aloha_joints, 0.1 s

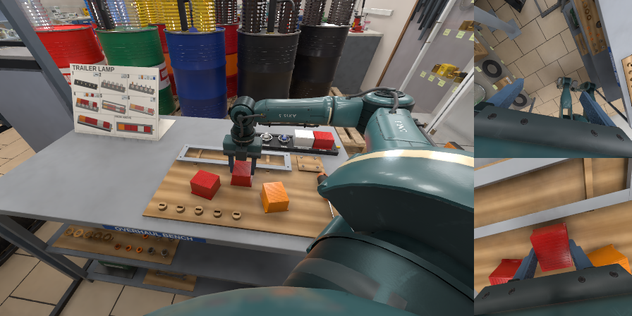R joints 81 71 -89 107 -95 84 85, 421 -352 52, 0 0 -100, -75 -66 0, 57. L joints 143 61 -114 92 117 -112 31, 401 361 356, 0 -1 -100, 0 -100 1, 110. Torso joints 299. Base. Head -40 40. Camera 94 -55 476, 58 -49 -65, -64 -77 0
[2.503, 1.060, -1.997, 1.612, 2.039, -1.948, 0.546, 1.00, 1.411, 1.231, -1.553, 1.870, -1.663, 1.462, 1.491, 0.52, 0.299, 0.000, 0.000, 0.000, -0.700, 0.702]

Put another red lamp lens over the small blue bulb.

[2.503, 1.061, -1.997, 1.612, 2.039, -1.948, 0.546, 1.00, 1.446, 1.238, -1.525, 1.881, -1.634, 1.516, 1.492, 0.43, 0.299, 0.000, 0.000, 0.000, -0.699, 0.702]
